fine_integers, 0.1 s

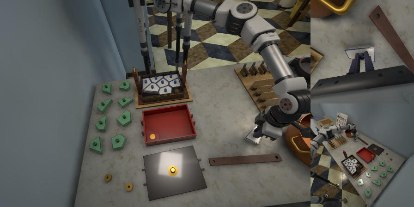R 853 289 37, 1 -1 -100, 83 -56 1, 14. Base. Camera 1039 -104 623, -56 -2 -83, 9 99 -9
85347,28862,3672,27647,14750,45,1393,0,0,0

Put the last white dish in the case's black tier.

85206,28688,6472,27642,14765,49,0,-2,1,0
